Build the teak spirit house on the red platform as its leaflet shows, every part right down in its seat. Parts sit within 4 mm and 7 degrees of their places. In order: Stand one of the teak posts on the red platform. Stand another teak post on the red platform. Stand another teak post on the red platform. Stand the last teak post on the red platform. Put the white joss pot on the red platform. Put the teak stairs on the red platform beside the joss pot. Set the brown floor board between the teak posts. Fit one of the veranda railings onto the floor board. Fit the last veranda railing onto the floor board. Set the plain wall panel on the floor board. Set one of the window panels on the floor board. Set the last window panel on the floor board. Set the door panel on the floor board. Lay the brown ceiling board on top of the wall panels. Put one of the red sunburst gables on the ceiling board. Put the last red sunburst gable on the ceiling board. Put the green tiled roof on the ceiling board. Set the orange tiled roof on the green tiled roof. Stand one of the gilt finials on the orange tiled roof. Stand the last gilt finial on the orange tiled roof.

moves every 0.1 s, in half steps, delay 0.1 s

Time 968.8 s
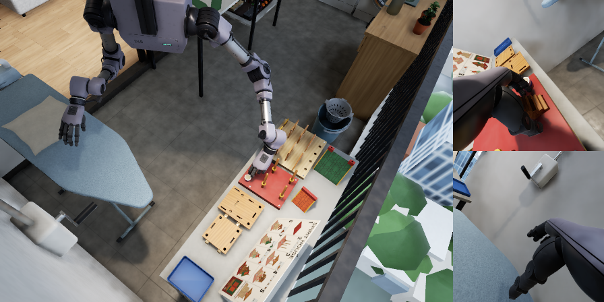C558 R355778436486591462500461408096t515488623i526605624m505606625r484606622l460602603e373770551 L561835431500600501560499580065t515493625i524413625m505414626r489460565l473462559e556748516

L500476500m500498500
L502454500500500498500m500499500
L502444500500504496500
L494446499501512492500m500501500
L482448494502528480500
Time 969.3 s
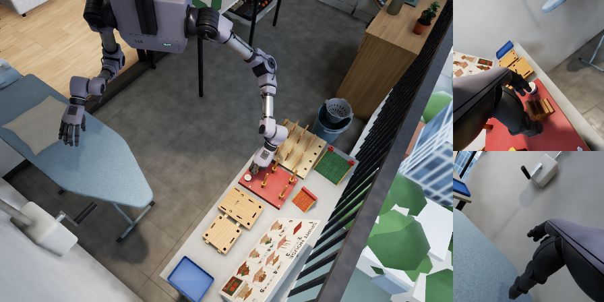C558 R355778436486591462500461408096t515488623i526605624m505606625r484606622l460602603e373770551 L561824431503600501563497577066t515494625i524413625m505413626r489460566l473462560e563740519

L473454490503542468500
L461468483501548462500
L450480478501550462500
L446492475501548462500
L448500473501548460500
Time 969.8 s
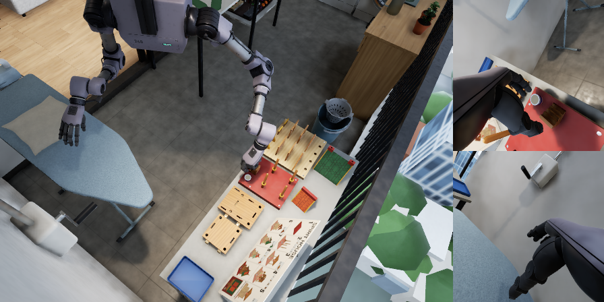C558 R355778436486591462500461408096t515488623i526605624m505606625r484606622l460602603e374770551 L551816426535593494585471545065t515494625i524413625m505413626r489460566l473462560e555749517

L448508471503550460500
L448514470503550460500
L452518470503548460500
L452522470503550460500
L455524468501550460500
